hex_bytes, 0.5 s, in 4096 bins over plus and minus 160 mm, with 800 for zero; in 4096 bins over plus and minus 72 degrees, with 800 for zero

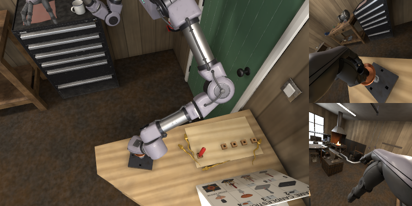R -518 562 777, 1 83 -56, -70 -40 -60, 96, tips 15 -12 123, 26 105 124, 5 106 125, -16 106 122, -40 102 103. L -84 938 313, 0 100 -1, 85 -1 -53, 21, tips 15 -29 124, 22 -66 125, 5 -65 124, -12 -43 56, -28 -40 51. Base. Camera 1100, -1 85 52, 100 1 0

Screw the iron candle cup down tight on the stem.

8008008008008008000008008008008008008008008008008008008008008008007FD8037FE7FC7F9E35F00800800800800800800800800800800800800800800800800800800
